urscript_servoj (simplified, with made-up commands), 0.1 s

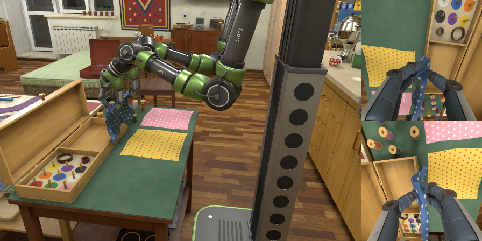R joints -21 6 104 -18 -67 -156, 558 -78 961, 10 0 -99, -99 4 -10, 0, tips 0 -7 145, 12 3 146, -12 3 147. L joints -17 5 106 -14 -67 -162, 561 103 971, 10 0 -100, 99 1 10, 0, tips 0 7 144, 12 -2 146, -12 -4 146. Torso joints 726. Base. Camera 178 1027 1371, 11 -90 -42, -99 -13 1
right: servoj([-0.3673, 0.0968, 1.8131, -0.3167, -1.1666, -2.7207])
right: rq_move(255)
right: set_thumb([0.000, -0.007, 0.145])
right: set_index([0.012, 0.003, 0.146])
right: set_middle([-0.012, 0.003, 0.147])
left: servoj([-0.2992, 0.0887, 1.8537, -0.2393, -1.1769, -2.8251])
left: rq_move(255)
left: set_thumb([0.000, 0.007, 0.144])
left: set_index([0.012, -0.002, 0.146])
left: set_middle([-0.012, -0.004, 0.146])
set_torso([0.726])
set_base([0.000, 0.000, 0.0000])

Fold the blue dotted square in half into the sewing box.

right: servoj([-0.3767, 0.0939, 1.7488, -0.3327, -1.1040, -2.6882])
right: set_thumb([0.000, 0.024, 0.125])
right: set_index([0.012, -0.022, 0.131])
right: set_middle([-0.012, -0.023, 0.131])
left: servoj([-0.2860, 0.0754, 1.8012, -0.2371, -1.1086, -2.8215])
left: set_thumb([0.000, -0.021, 0.125])
left: set_index([0.012, 0.019, 0.133])
left: set_middle([-0.012, 0.021, 0.132])
